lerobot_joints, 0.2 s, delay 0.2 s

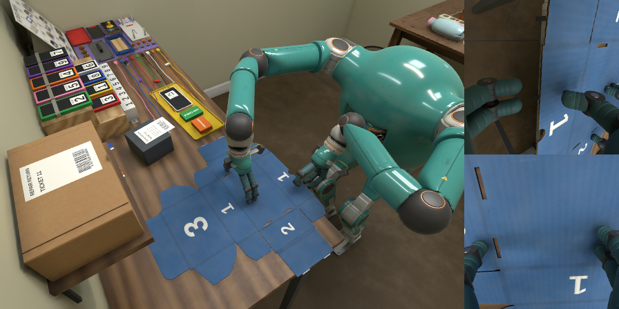R joints 127 42 -82 68 100 -89 -37, 617 -62 17, 0 0 -100, 0 100 0, 121, tips 0 -70 145, 12 68 146, -12 68 146. L joints 117 48 -78 137 -125 101 114, 449 43 -2, 60 0 -80, 80 0 60, 39, tips 0 29 129, 12 -27 131, -12 -28 131. Torso joints 315. Base. Camera 905 373 739, -35 -57 -75, -84 54 -2
{"right_j1.pos": 126.6, "right_j2.pos": 42.4, "right_j3.pos": -82.4, "right_j4.pos": 68.4, "right_j5.pos": 100.2, "right_j6.pos": -89.2, "right_j7.pos": -36.6, "right_grip.pos": 96, "right_thumb_x.pos": 0.0, "right_thumb_y.pos": -70.4, "right_thumb_z.pos": 145.2, "right_index_x.pos": 11.5, "right_index_y.pos": 67.8, "right_index_z.pos": 146.3, "right_middle_x.pos": -11.5, "right_middle_y.pos": 67.8, "right_middle_z.pos": 146.4, "left_j1.pos": 117.1, "left_j2.pos": 47.5, "left_j3.pos": -78.0, "left_j4.pos": 137.2, "left_j5.pos": -124.8, "left_j6.pos": 101.4, "left_j7.pos": 113.6, "left_grip.pos": 31, "left_thumb_x.pos": 0.0, "left_thumb_y.pos": 28.7, "left_thumb_z.pos": 129.3, "left_index_x.pos": 11.5, "left_index_y.pos": -27.5, "left_index_z.pos": 130.9, "left_middle_x.pos": -11.5, "left_middle_y.pos": -27.8, "left_middle_z.pos": 130.8, "t1.pos": 315.1, "forward.pos": 0.0, "left.pos": 0.0, "turn_left.pos": 0.0}

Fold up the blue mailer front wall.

{"right_j1.pos": 125.6, "right_j2.pos": 42.3, "right_j3.pos": -82.8, "right_j4.pos": 68.5, "right_j5.pos": 99.8, "right_j6.pos": -88.2, "right_j7.pos": -36.7, "right_grip.pos": 94, "right_thumb_x.pos": 0.0, "right_thumb_y.pos": -66.4, "right_thumb_z.pos": 147.2, "right_index_x.pos": 11.5, "right_index_y.pos": 68.7, "right_index_z.pos": 147.3, "right_middle_x.pos": -11.5, "right_middle_y.pos": 68.3, "right_middle_z.pos": 146.4, "left_j1.pos": 118.0, "left_j2.pos": 49.2, "left_j3.pos": -76.8, "left_j4.pos": 133.5, "left_j5.pos": -124.9, "left_j6.pos": 99.3, "left_j7.pos": 108.7, "left_grip.pos": 31, "left_thumb_x.pos": 0.0, "left_thumb_y.pos": 28.9, "left_thumb_z.pos": 129.9, "left_index_x.pos": 11.5, "left_index_y.pos": -27.4, "left_index_z.pos": 131.0, "left_middle_x.pos": -11.5, "left_middle_y.pos": -28.2, "left_middle_z.pos": 131.1, "t1.pos": 315.1, "forward.pos": -0.1, "left.pos": 0.0, "turn_left.pos": 0.0}
